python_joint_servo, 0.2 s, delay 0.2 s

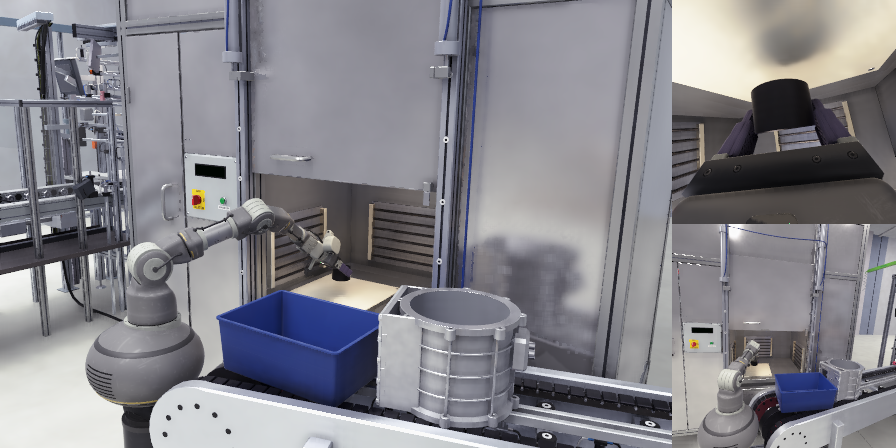R joints 25 68 32 62 -98 22 78, 825 -160 273, 74 -23 -63, 30 95 0, 74. Torso joints 9. Camera -1010 -1351 931, 81 54 -21, 56 -83 2
arm.servo_j([0.436, 1.182, 0.553, 1.087, -1.714, 0.381, 1.367])
arm.gripper.move(0.074)
torso.move(0.009)

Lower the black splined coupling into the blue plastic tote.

arm.servo_j([0.573, 0.900, 0.500, 1.546, -1.972, 0.553, 1.919])
arm.gripper.move(0.064)
